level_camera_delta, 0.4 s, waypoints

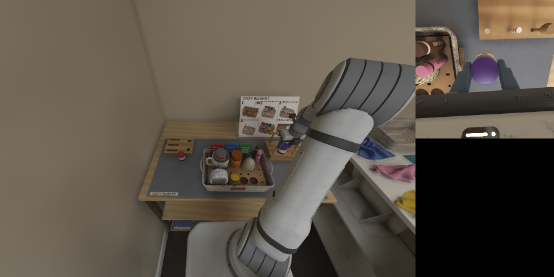R 411 555 505, 0 99 17, 100 0 4, 41. Base. Camera 748, 0 70 71, 100 0 0

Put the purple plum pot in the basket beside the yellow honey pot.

R382497410500443500490 B500500500
